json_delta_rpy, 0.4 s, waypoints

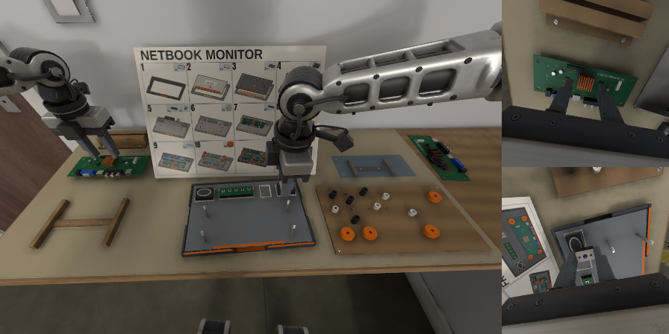R 394 -50 909, -1 0 -100, -99 -13 1, 29. L 469 406 906, 0 0 -100, 9 -100 0, 41. Base. Head 4 47. Camera 119 5 1255, 68 4 -73, 7 -100 0

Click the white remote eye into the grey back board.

{"right": {"position": {"x": 8.5, "y": 40.9, "z": -9.7}, "rotation": {"roll": 0.3, "pitch": -0.2, "yaw": 1.1}, "grip": 0.17}, "left": {"position": {"x": -0.1, "y": 0.0, "z": -0.1}}}
